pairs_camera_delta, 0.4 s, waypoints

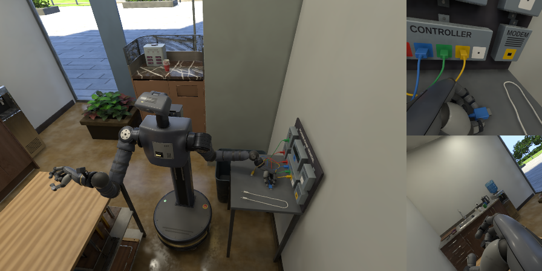R -676 206 883, -85 45 -26, -52 -69 51, 17, tips 17 24 106, 17 69 107, 6 43 74, -10 41 66, -21 39 60. L 454 333 1361, 0 99 -11, -100 0 5, 10, tips 16 -28 124, 16 -62 126, 6 -43 74, -10 -40 66, -21 -39 60. Base. Camera 1142, -3 -78 -63

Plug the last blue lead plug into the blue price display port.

R: position x=+0 y=+0 z=+0 grip=+1 thumb thumb_x=-1 thumb_y=+1 thumb_z=+0 index index_x=-1 index_y=+0 index_z=+0 middle middle_x=+0 middle_y=+0 middle_z=+0 ring ring_x=+0 ring_y=+0 ring_z=+0 little little_x=+0 little_y=+0 little_z=+0 | L: position x=+0 y=+1 z=+1 rotation rx=+0.1 ry=+0.0 rz=+0.0 grip=-10 thumb thumb_x=+0 thumb_y=-17 thumb_z=-5 index index_x=+2 index_y=+18 index_z=-7 middle middle_x=+0 middle_y=+0 middle_z=-3 ring ring_x=+0 ring_y=+0 ring_z=-3 little little_x=+0 little_y=+0 little_z=-2 | base forward=+0 left=+0 turn_left=+0.0
